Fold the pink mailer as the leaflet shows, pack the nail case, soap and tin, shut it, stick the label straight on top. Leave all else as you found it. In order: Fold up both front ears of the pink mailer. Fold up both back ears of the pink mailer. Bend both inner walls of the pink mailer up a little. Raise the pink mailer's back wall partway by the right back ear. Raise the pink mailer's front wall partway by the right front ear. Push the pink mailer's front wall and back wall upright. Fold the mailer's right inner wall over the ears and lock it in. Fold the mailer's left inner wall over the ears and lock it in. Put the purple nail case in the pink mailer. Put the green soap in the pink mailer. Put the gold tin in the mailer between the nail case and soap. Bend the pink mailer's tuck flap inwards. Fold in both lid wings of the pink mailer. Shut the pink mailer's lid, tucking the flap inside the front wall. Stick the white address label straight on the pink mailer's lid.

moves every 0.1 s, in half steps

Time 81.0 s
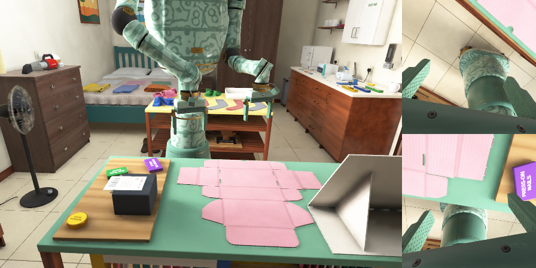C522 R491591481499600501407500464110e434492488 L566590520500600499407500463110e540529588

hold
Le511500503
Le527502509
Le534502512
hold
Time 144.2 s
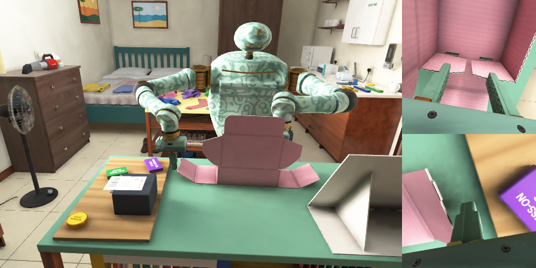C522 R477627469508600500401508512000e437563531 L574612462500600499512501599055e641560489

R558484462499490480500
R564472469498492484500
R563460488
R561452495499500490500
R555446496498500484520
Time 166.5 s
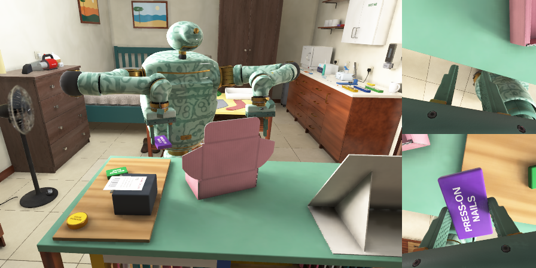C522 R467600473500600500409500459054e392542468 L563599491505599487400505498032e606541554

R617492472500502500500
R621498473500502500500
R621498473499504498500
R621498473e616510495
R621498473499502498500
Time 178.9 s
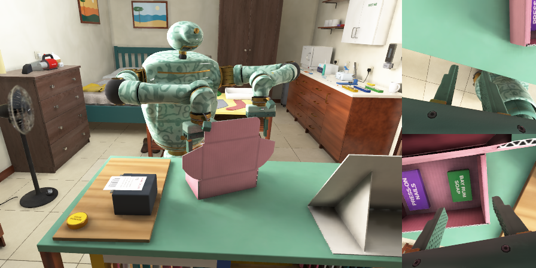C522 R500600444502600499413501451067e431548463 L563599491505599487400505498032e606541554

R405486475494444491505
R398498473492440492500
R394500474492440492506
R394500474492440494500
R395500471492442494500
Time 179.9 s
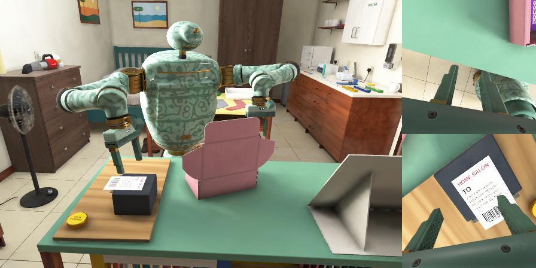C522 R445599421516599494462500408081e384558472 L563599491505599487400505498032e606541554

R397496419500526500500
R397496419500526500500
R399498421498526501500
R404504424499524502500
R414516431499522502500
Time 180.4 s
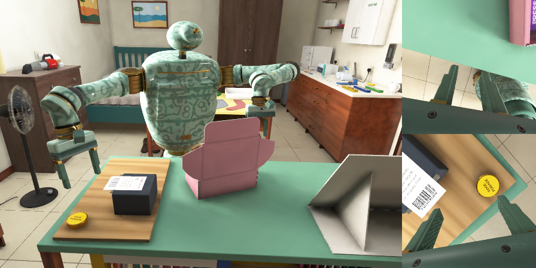C522 R418599400514599491442501418081e383558472 L563599491505599487400505498032e606541554

R442550451498516501500
R469578475498510501500
R487558489
hold
hold
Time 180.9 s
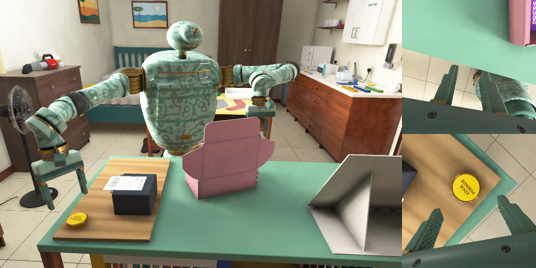C522 R411611395514598490437500422081e386562471 L563599491505599487400505498032e606541554

R502498501
hold
hold
hold
R502500501
hold
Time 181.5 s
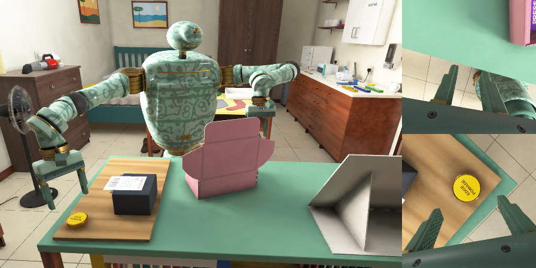C522 R412611395514598489437500422081e386562471 L563599491505599487400505498032e606541554

hold
hold
R513520493
R523542484
R521550486
R513548493
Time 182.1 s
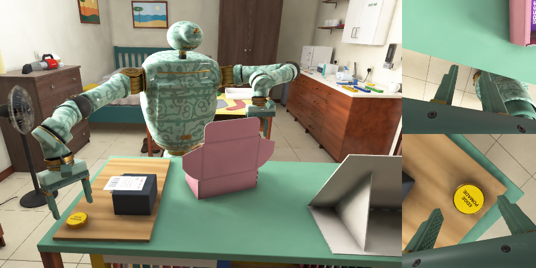C522 R415619392514599490437500422081e391565469 L563599491505599487400505498032e606541554

R505544497
R500540500
R500524500
hold
hold
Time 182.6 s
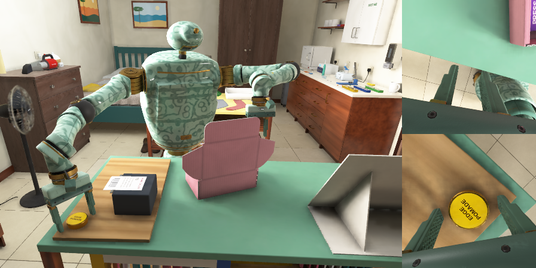C522 R416627392514598489437500422081e393569469 L563599491505599487400505498032e606541554

R499498502500500500497
hold
R501498502500500500497
hold
R500498500500500500497
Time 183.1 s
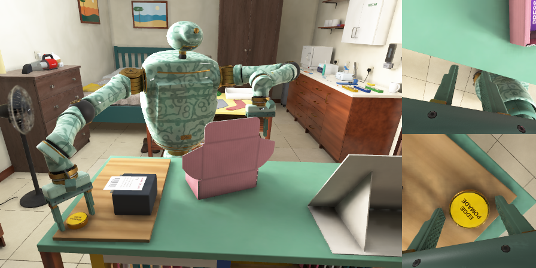C522 R416627392513599489437500422076e393569469 L563599491505599487400505498032e606541554

hold
R500498500500500500497
hold
R499498502500500500497
hold
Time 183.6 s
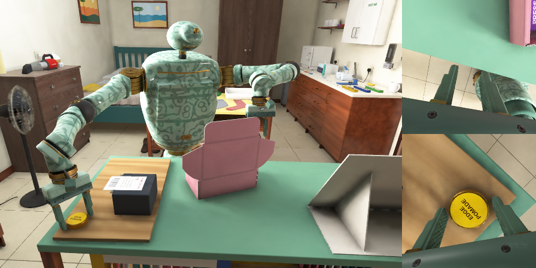C522 R416627392513599489437500422067e393569469 L563599491505599487400505498032e606541554

R501500502500500500497
R500500500
R500500500500500500497
hold
R501498502500500500497
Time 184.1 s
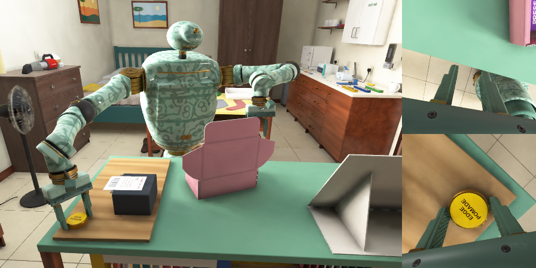C522 R416627392513599490437500422061e394569469 L563599491505599487400505498032e606541554

hold
R498498501500500500497
hold
R500498500500500500497
hold
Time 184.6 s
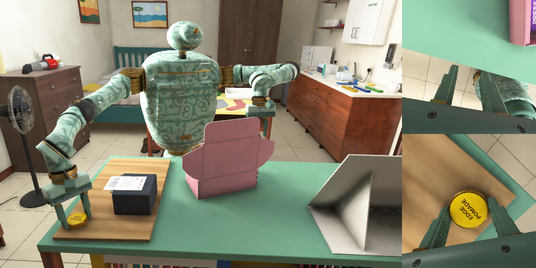C522 R416627392513599490437500422054e394569469 L563599491505599487400505498032e606541554

hold
R501498502498500501497
hold
R499498502500500500500
hold
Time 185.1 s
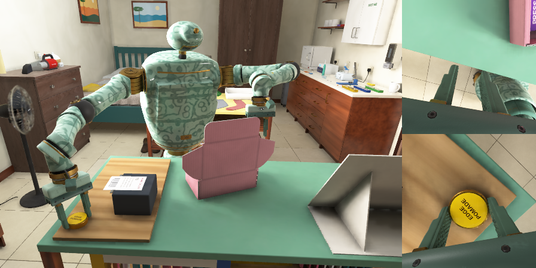C522 R416627392513599489437500422054e393569469 L563599491505599487400505498032e606541554

R500490500
R500444500
R502394501
R509378510500498500500e485446498
R520392520500494500500e484452500
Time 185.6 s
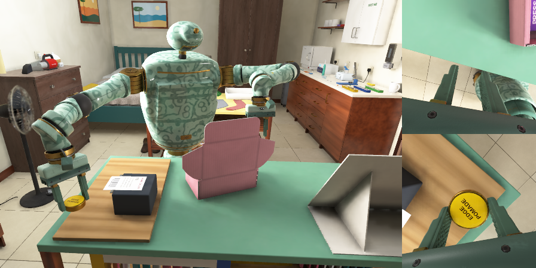C522 R417609393513598489438500422054e391561468 L563599491505599487400505498032e606541554

R545430544500488500500e471472509
R573464568500482500500e469494514
R590486584502476499500e476506512
R598496590502474499500e486506508
R601502594502474499500
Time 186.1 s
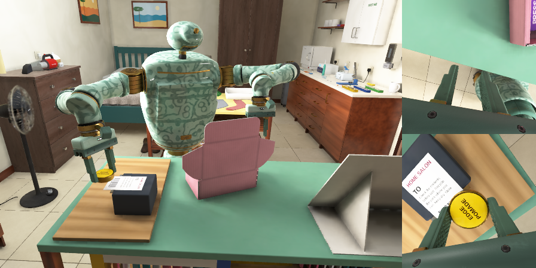C522 R436599410515599491452499412054e384559471 L563599491505599487400505498032e606541554

R599502594502474499500
R601500594502472499500
R602500589502472499500
R609500579502470499500
R616500567502466499500
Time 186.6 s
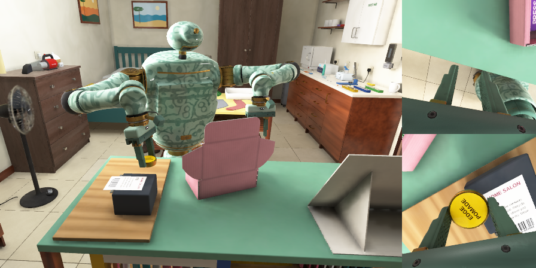C522 R463599433516599495475499403054e391559468 L563599491505599487400505498032e606541554

R622500555502462499500
R627500550501460498500
R626498546501460498500
R626498548499460498500
R626500548500462500500
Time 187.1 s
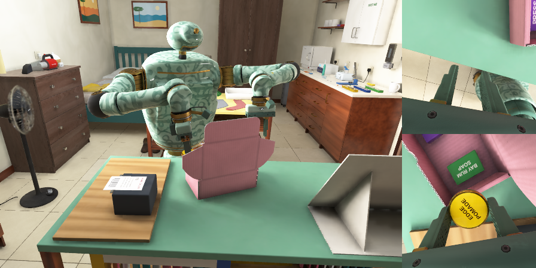C522 R496599446517599502511500401054e418560462 L563599491505599487400505498032e606541554

R621504545500462500500
R600518536499468498500
R575540528499476498500
R541568514499488498500
R514588505
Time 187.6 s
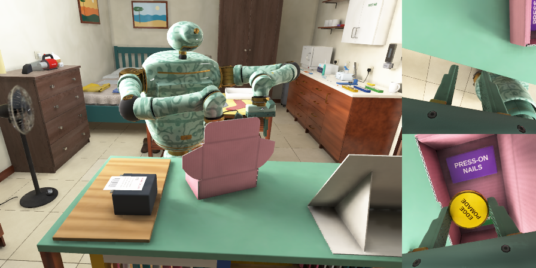C522 R520608454515599507536501407054e441565465 L563599491505599487400505498032e606541554

R500590500
R498578501
R498564501
R498552501500500500510
R498530501
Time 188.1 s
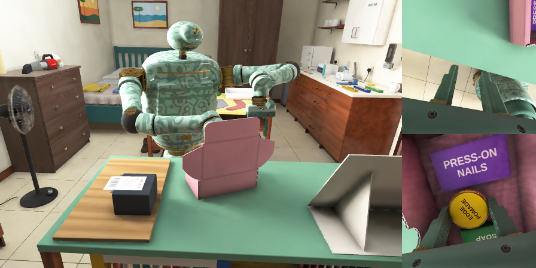C522 R520628454516599507536501407064e441577468 L563599491505599487400505498032e606541554

R498510501
hold
hold
hold
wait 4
R498458501
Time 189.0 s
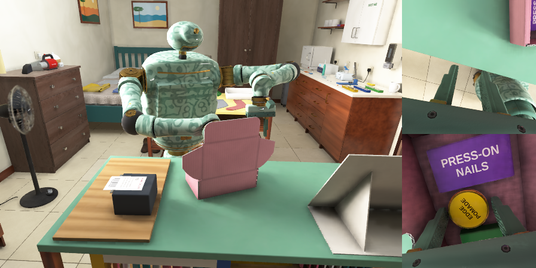C522 R520629454516599507536501407064e441578468 L563599491505599487400505498032e606541554

R498414501
R498388501
R494386500498500501493
R467404492492502502500
R436428484485506504488
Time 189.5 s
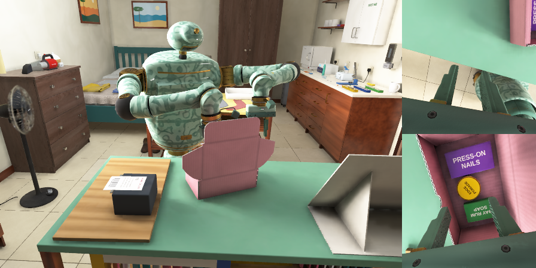C522 R515602453515599502535497406046e438562464 L563599491505599487400505498032e606541554

R402462474478508504500e409478484
R380482467472510505488e392492491
R369492464471512508500
R374492467473510507500
R421496481483506505500
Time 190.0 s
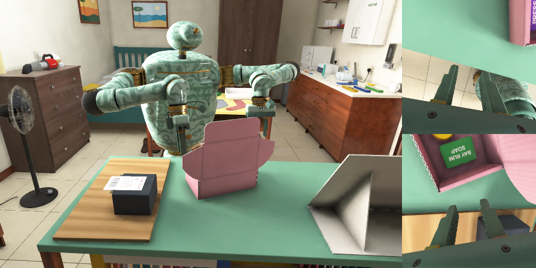C522 R484597445510597477527475407033e410558463 L563599491505599487400505498032e606541554

R469500493
hold
hold
hold
hold
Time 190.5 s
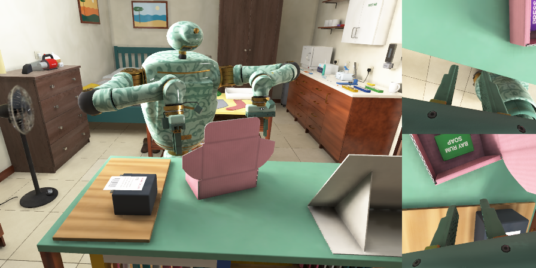C522 R483597445509597476527474407033e407557463 L563599491505599487400505498032e606541554

R501494502e500484500 L501492502
R501480502e497452505 L501478502e497484505
R499464502e495430512 L499464502e494472508
R499462502e495432514 L497464503e493468506
R499476502e498450509 L499478502e495480503
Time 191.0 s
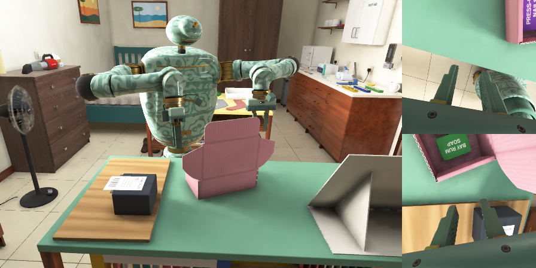C522 R483590445509597476526474407033e406545465 L563591492505599487400505498032e605536555

R501494498e501472504 L501496498
R501502498
hold
hold
hold
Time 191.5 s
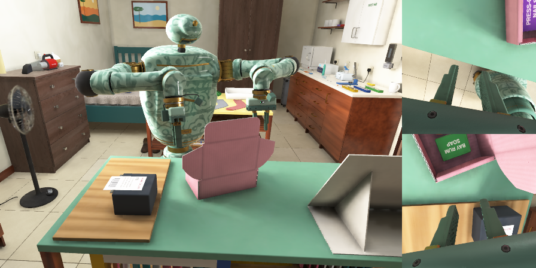C522 R483590445509597476527474407033e406542466 L563592491505599487400505498032e604535555

R503492487507498494500 L490458468499492521493
R503486472513496488500 L480418431498482542484
R503484464517494485500 L474400414497480552500
R504484466517494485500 L474400416497480552493
R504484468517494485500 L476398415497480552500
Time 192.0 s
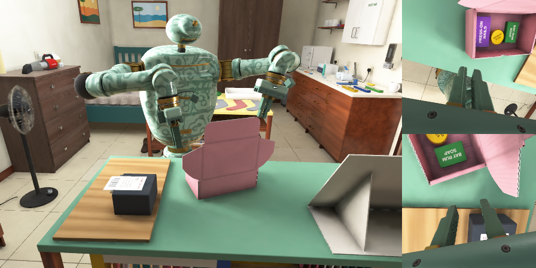C522 R484587437521597490528484405033e405544466 L558570473469594484407466483009e601531549

R504484468515494486500 L476400415498480550491
R504484468515494486500 L471404412497482546500
R504484468517496485500 L464416410496484540500e449504432
R504482468517496485500 L448450410497488528500e436524420
R504482468515494486500 L436486413498492515500e424538412
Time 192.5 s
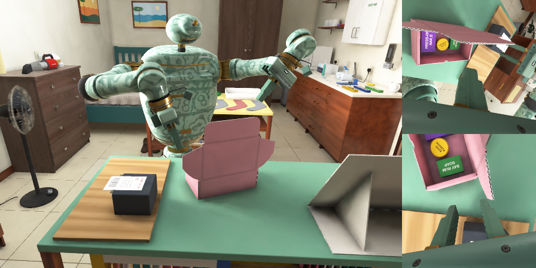C522 R485583428534594506532494405033e408545465 L548550449441578477427437473000e588531532

R504482466514494484500 L441512431500496506500e431534431
R504484466517496485500 L457530453
R504482468517496485500 L477536477
R505482472513496486500 L493538496
R504488483508496492500 L501524502
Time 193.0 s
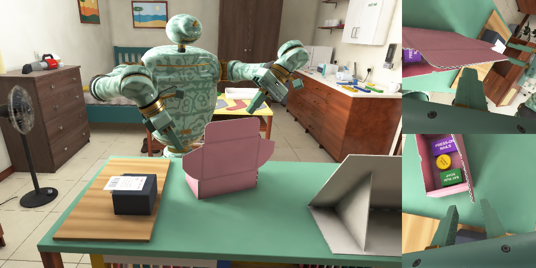C522 R486579419545587521536503407033e417545464 L540558440440577477429436472000e577538522

L501508502
hold
hold
hold
hold
L501506502
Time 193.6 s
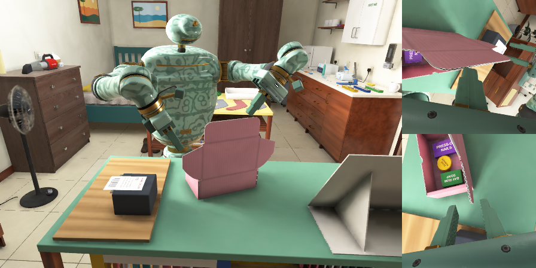C522 R487578419545586521536504407033e419545464 L540558440440577476429436472000e578539522

L499512502
L499510504
L498506507
L497506511
L493508514
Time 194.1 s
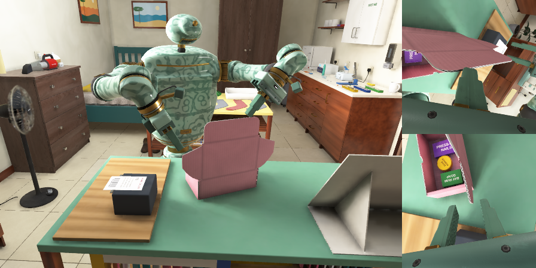C522 R486578419545586521536504407033e419545464 L540560442440576476429435472000e580540523

L494510516
L492510518
L493514520
L491516521
L491522523
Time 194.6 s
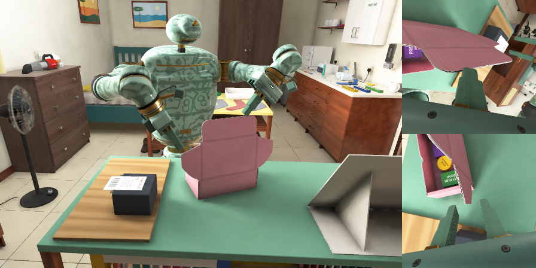C522 R486578419545586521536504407033e419545464 L538560447440576476429435473000e584542527

L490526525
L490534525
L492542525
L491552523
L492556518
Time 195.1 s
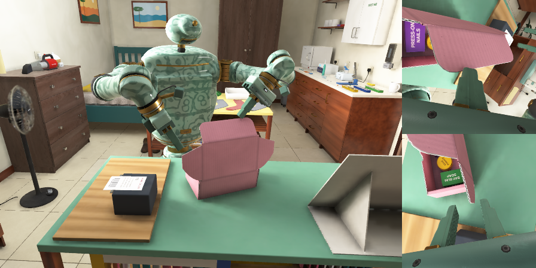C522 R486578419546586521536504407033e419545464 L535567454440576476429435472000e590547532

L494550516
L494548516
L498548509
L501546502
L501542498
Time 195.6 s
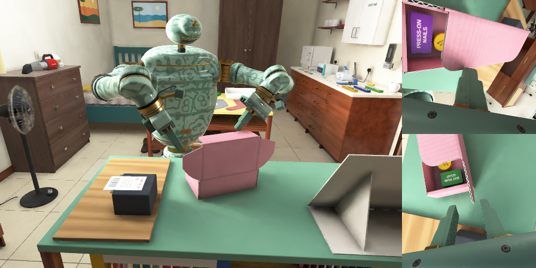C522 R486578419545587521536504407033e419545464 L534579456440577476429436472000e592554534

L503536495
L502530491
L502526491
L503514495500500500500
hold
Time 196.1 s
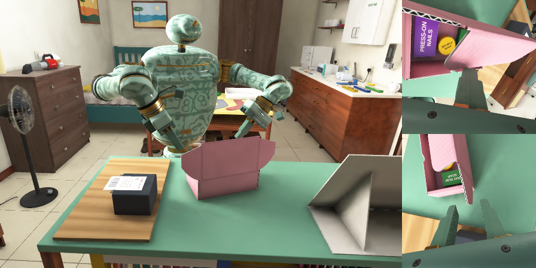C522 R486578419545587521536504407033e419545464 L535586454440577477429436472000e591558534

L500500500
hold
L500492500
L497448505
L499400511
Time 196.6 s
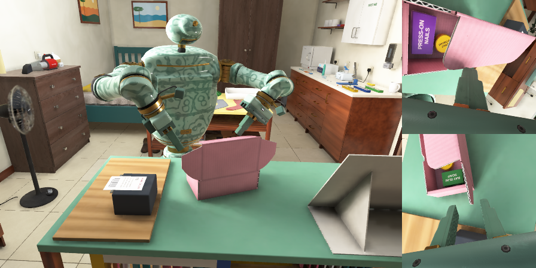C522 R487578419545587521536504407033e419545464 L535578455440577476429436472000e591555534

R499498502 L515390517
L537410523
L570450538
L592482551498504499510
L583500543491516496507
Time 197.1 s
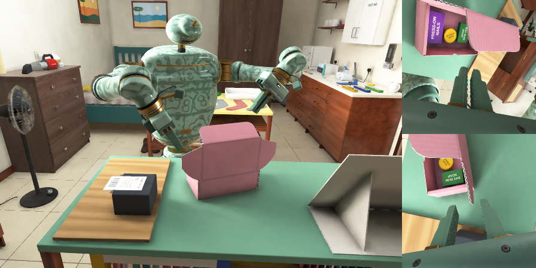C522 R487578419545587521536504407033e419545464 L551563464440577476427436475010e598546541

L562508523485528491503
L539516500478540487500
L525520485473548484505
L520522480471552483500
L519520479468552481506
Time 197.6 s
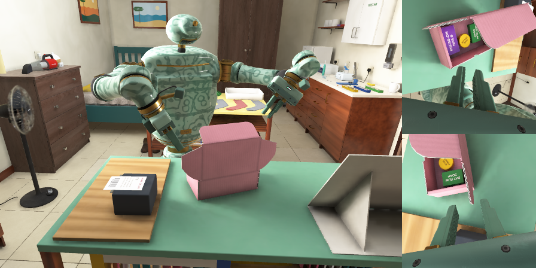C522 R486578419545587521536504407033e419545464 L560567462442579482419445521019e597549540

L519520479468552481500
L519520479469550483505
L518520481469550483500
L520520480468552481505
L519518479468552481500
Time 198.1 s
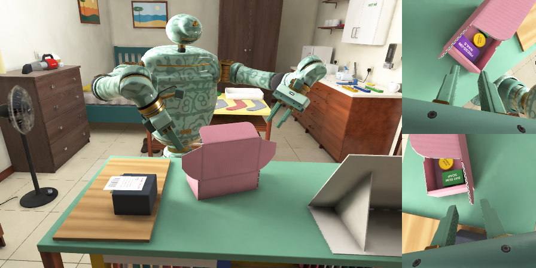C522 R486578419545587521536504407033e419545464 L565573456447584485435471570029e591552533

L519520479468552481505
L519520479469550483500
L520518480471546485500
L512510489482530488500
L503502497
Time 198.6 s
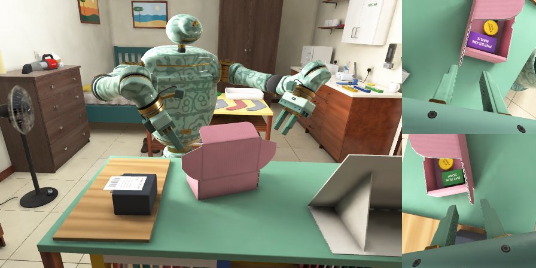C522 R486578419545587521536504407033e419545464 L569577451452587485464496593034e585553527

hold
hold
R512522505498504499497 L489524490498502501497
R523548509496506499500 L476550477496504499500
R527560509496506499497 L470560471496506499497
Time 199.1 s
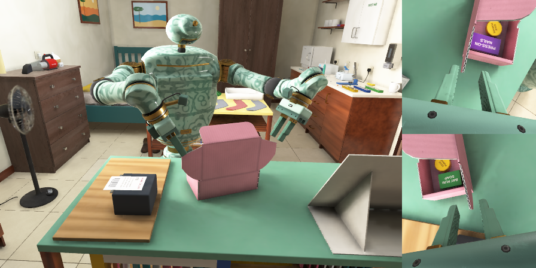C522 R490585420546587518534502406027e418548464 L566584448452586484466498594029e583556526

R525552508496504499500 L473554474496506499497
R517530508498502499500 L482532486498502499497
R505510505 L493510498498500499500
hold
R498498501500500500497 L501498502500500500497
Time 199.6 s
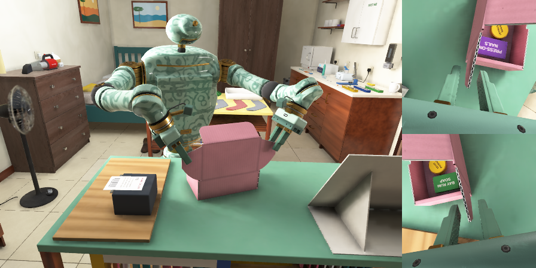C522 R493591421547587516532500405024e418553465 L563590445453587484468500595023e579559524

hold
R501500502500500500497 L500498500500500500497
R499500502 L501498502
R499498502500500500497 L501498502500500500497
hold
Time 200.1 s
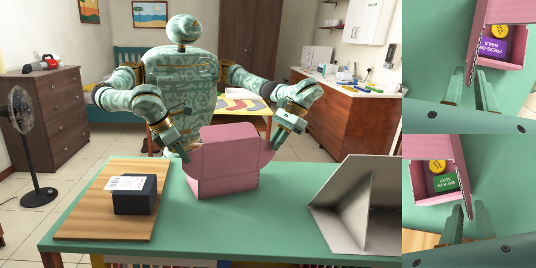C522 R492591421547587516532500405018e418553465 L564590445452587484468500595017e579559524

R500498500500500500497 L498498501500500500497
hold
R501498502500500500497 L499500502500500500497
L501500502
R499500502500500500497 L501498502500500500497
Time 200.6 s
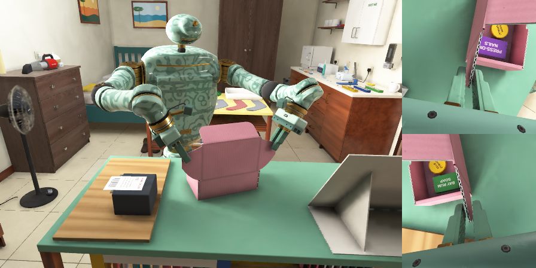C522 R493591421547587517532501405009e418553465 L564590445452587484468500595007e579559524

R498500501
R498498501500500500497 L498498501500500500497
hold
R501498502499500498497 L501500502
hold
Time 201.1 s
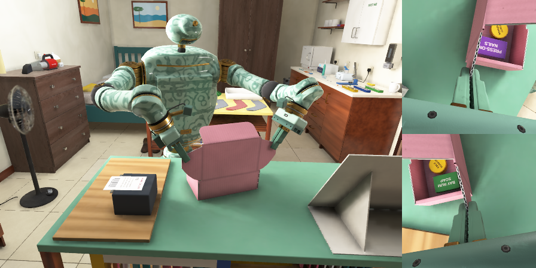C522 R492591421547587517532501405002e418553465 L563590445452586484468500595002e579559524

hold
R500498500500500500507
hold
hold
hold
R498498507500516500500 L498498507500484500500
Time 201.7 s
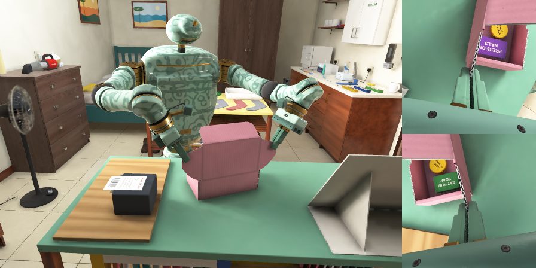C522 R492591421547587517532501405002e418553465 L564590445452586484468500595002e579559524

R497498513498532501500 L495498512499470498500
R496498517498538499500 L492498517500464500500
R496498517499536498500 L492500517500462500500
R498498517499536498500 L489500515500462500500
R501498518499536498500e466490505 L489498513500464500500
